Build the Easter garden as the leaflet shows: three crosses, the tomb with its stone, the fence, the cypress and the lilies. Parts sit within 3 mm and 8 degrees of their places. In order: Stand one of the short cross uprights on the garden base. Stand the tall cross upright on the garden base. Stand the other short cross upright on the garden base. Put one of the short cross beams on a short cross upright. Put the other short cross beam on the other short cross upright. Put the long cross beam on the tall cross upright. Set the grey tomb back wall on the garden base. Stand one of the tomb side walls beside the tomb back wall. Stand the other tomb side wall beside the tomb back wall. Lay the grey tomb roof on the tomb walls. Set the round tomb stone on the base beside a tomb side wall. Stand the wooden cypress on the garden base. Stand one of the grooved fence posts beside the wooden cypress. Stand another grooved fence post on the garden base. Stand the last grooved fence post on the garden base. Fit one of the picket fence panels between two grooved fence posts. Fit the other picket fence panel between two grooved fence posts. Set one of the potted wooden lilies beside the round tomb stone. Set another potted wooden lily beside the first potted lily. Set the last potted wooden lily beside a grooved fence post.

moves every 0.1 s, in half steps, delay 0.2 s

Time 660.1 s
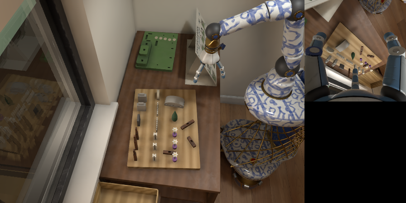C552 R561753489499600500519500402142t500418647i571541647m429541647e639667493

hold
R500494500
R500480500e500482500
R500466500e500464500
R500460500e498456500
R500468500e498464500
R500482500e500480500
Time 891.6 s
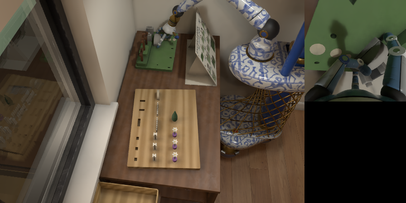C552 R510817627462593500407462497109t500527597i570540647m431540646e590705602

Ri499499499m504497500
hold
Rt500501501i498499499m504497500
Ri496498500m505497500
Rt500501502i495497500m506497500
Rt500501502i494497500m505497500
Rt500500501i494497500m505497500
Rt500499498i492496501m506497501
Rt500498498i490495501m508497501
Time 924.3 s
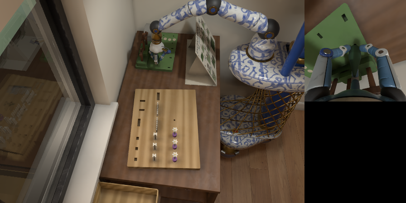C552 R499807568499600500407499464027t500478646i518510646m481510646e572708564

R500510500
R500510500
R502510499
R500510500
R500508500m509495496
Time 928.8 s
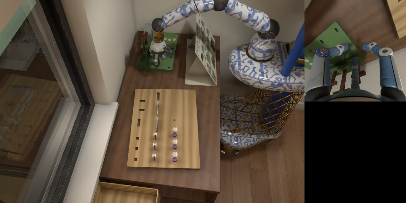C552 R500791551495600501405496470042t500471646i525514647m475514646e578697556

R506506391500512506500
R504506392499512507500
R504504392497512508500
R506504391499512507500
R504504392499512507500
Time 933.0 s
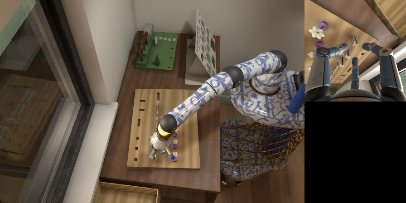C552 R496795402477597501403477504042t500471646i525514647m475514646e576715446

hold
R500506500
R501512497
R502512495
R500508496
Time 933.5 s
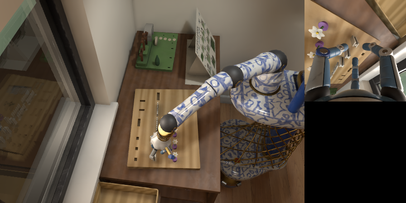C552 R496795402477597501403477504042t500471646i525514647m475514646e576715446

R501504497
R500502500
hold
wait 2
R499514503t500504500i496498499m503498500
R498528505t500503499i495497498m504498499
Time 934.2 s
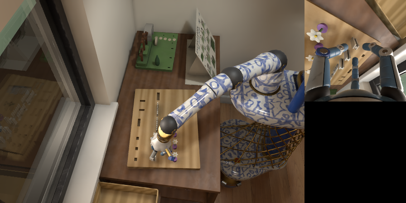C552 R496797402477597501403477504042t500471646i525514647m475514646e576716446

R499540503t500501500i498499500m501500500
R500542500t500501500i499500500m501499500
R500528500t500504499i496498498m505497498
Rt500499500i500500501m500500501
Rt500502499i496498499m503498499
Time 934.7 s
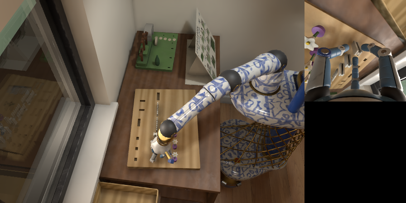C552 R496806402477597501403477504035t500474646i522513646m478513646e575720445

Rt500499501i501501501m498501501
R500500500t500502500i498499499m503499499
R500508500t500506498i493496497m508495497
R500514500500502500500t500500501i502501501m499501501
R500510500i503502502
R500504500t500496502
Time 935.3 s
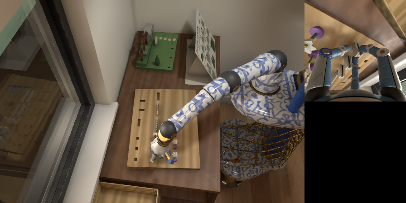C552 R496807402477597501403477504023t500479645i517510644m484509644e575721445

hold
hold
Rt500509500i493496501m507496501
Rt500511500
Ri492495500m508495500
Ri495497499m505497499
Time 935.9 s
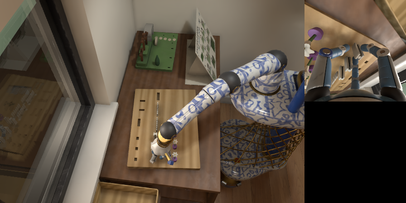C552 R496808402477597501403477505030t500477647i520512647m480512647e575722445

Ri492496497m507496498
Ri490495495m510496496
Ri487495494m512495495
Ri485496493m514496493
Ri483497492m515498493
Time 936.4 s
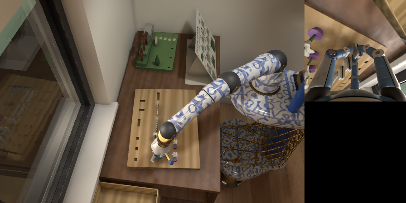C552 R496808402477597501403477505014t500486647i515506648m486506648e575722445

Ri482499492m516501493
hold
hold
R500488500
R501474502
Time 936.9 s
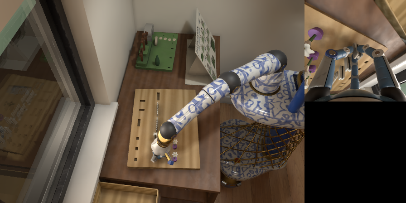C552 R496808402477597501403477505013t500486647i513506647m486507647e575722445

R502464506
R503458512
R504448531
R508438551
R512436571
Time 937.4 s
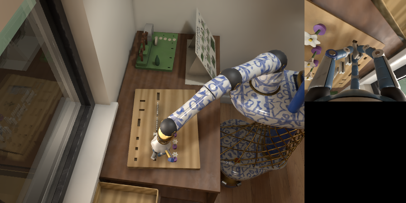C552 R496801403477597501403477505014t500486647i513506647m486507648e576717446

R514446585502502499500
R515466598
R518486603502502499500
R516498606501504497500
R517504608
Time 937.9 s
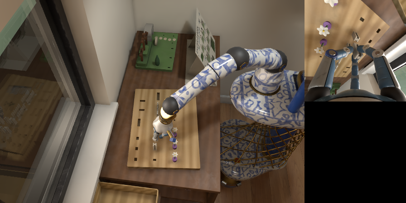C552 R499788422476597501403476505014t500486647i513506647m486507648e581695456

R517508608
R517510608500502500500
R516510606500504500500
R516510606
R516510606
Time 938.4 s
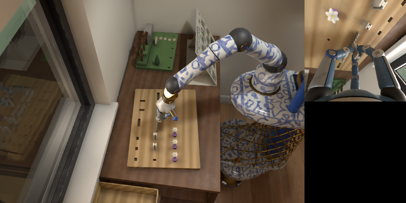C552 R503789451476597501403476507014t500486647i513506647m486507648e583684470

R517510608502504499500
R516510606
R516508606
R516510606501502497500
R516510606
